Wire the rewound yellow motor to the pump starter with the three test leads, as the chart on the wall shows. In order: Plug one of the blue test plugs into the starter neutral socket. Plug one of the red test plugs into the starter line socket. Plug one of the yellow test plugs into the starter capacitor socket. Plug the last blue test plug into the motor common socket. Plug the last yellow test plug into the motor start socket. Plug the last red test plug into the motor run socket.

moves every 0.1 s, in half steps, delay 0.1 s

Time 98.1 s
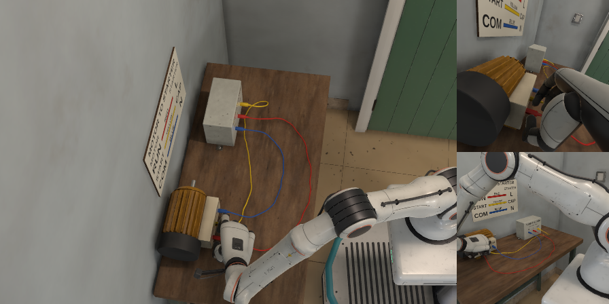C563 R471949403466588532522475594011t524543655i525590656m509562603r486557590l469556582e560829376

R523434492497494518500t495486508i497515509r500501501
R539416493495490531500t496491507i498510508l501499501
R557406496492488536500t497496505
R567412499488486534500t499498502
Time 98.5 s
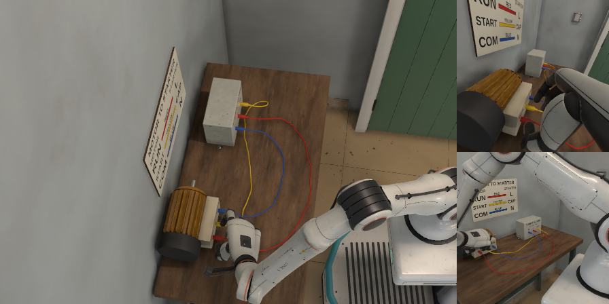C563 R475935400453584528520479596033t520529661i522605664m509562605r486557594l469556584e569816377

R569418503487488532500
R570422501482488532500
R560434501481490526500t502499500
R535462503490496515500
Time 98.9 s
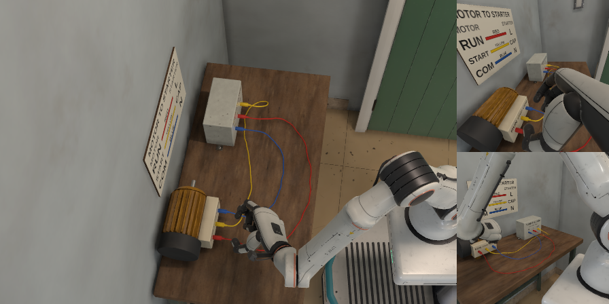C563 R488916398430570513513495599035t519528663i522606665m509562605r486557594l470555585e591795384

R509488501498500503500
R497502500
hold
hold
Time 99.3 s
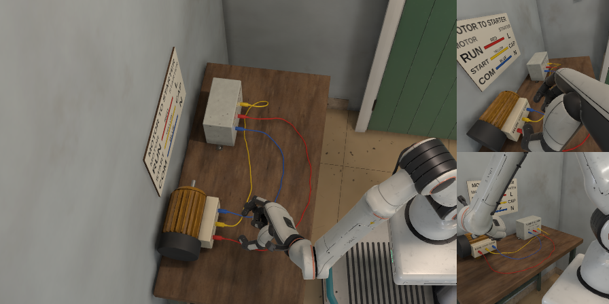C563 R492911398426566508511500599035t521527663i522606665m509562605r486557594l470555585e598791387

hold
hold
hold
hold
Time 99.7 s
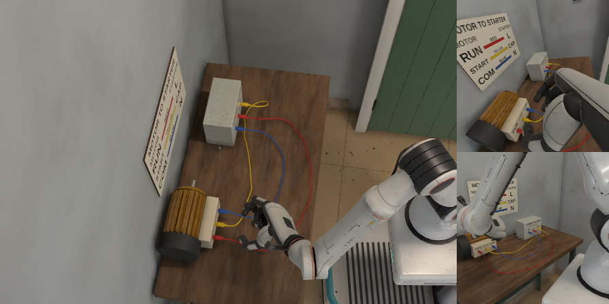C563 R492911398426567508511500599035t521527663i522606665m509562605r486557594l470555585e598791387

hold
hold
hold
hold
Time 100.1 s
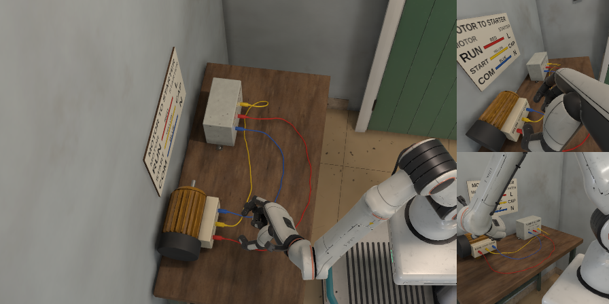C563 R492911398426567508511500599035t521527663i522606665m509562605r486557594l470555585e597791387

done
